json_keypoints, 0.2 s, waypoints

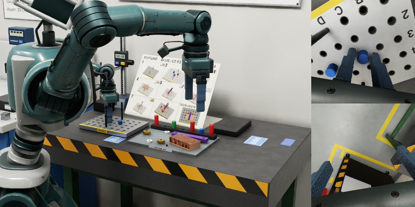R 411 -304 322, 0 0 -100, 0 100 0, 110. L 244 478 37, 0 0 -100, -18 98 -1, 27. Base. Camera 88 -1490 659, 17 95 -27, 98 -18 0
{"right": {"points": [410.9, -304.2, 442.3, 410.8, -369.3, 322.3, 410.8, -239.3, 322.2]}, "left": {"points": [243.1, 478.3, 156.8, 239.5, 500.7, 36.7, 247.8, 454.9, 36.9]}, "base": [0.0, 0.0, 0.000]}

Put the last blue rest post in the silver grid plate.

{"right": {"points": [410.7, -304.4, 442.5, 410.8, -369.4, 322.5, 410.8, -239.4, 322.5]}, "left": {"points": [243.0, 478.3, 158.4, 239.0, 503.1, 38.3, 248.2, 452.4, 38.6]}, "base": [-0.2, 0.0, 0.000]}
